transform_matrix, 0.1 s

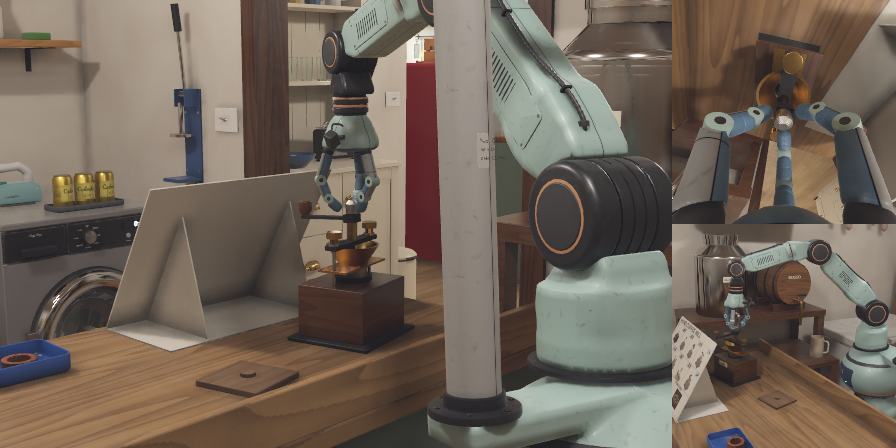R 604 -19 232, 1 -1 -100, 98 22 0, 31, tips 0 -23 146, 21 12 146, -21 12 146. Base. Camera -766 710 457, 88 -45 -17, -46 -89 -1
matrix: -0.215 0.977 0.007 0.604 0.976 0.215 -0.012 -0.019 -0.014 0.005 -1.000 0.232; gripper: 0.031; thumb: 0.000 -0.023 0.146; index: 0.021 0.012 0.146; middle: -0.021 0.012 0.146
base: 0.000 0.000 0.000

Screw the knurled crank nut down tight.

matrix: -0.669 0.743 0.002 0.604 0.743 0.669 -0.014 -0.019 -0.012 -0.008 -1.000 0.232; gripper: 0.032; index: 0.022 0.012 0.146
